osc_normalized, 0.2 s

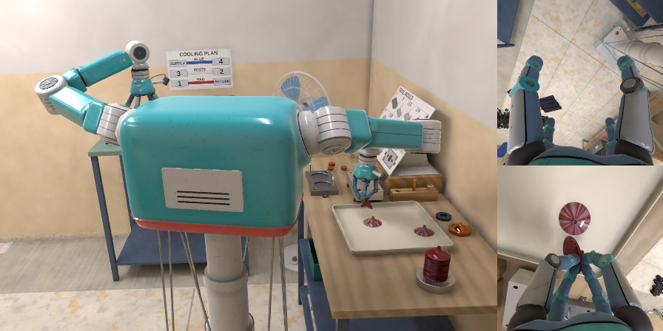R 461 -382 85, -4 6 -100, 14 99 5, 4, tips 0 -10 122, 10 0 123, 0 8 123, -7 0 123. L 368 356 397, 0 0 -100, 0 -100 0, 126, tips 0 73 123, 73 0 123, 0 -73 123, -73 0 123. Base. Camera -1035 -324 796, 91 21 -37, 21 -98 -5

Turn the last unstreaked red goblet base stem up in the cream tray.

[-0.246, -0.018, 0.033, 0.295, 0.206, 0.028, 1.00, 0.000, 0.000, 0.000, 0.000, 0.000, 0.000, 0.000, 0.000, 0.000, -0.007, 0.000, 0.002, 0.000, 0.000, 0.000, 0.000, 0.000, 0.000, -1.00, 0.000, 0.000, 0.000, 0.000, 0.000, 0.000, 0.000, 0.000, 0.000, 0.000, 0.000, 0.000, 0.000, 0.000, 0.000]
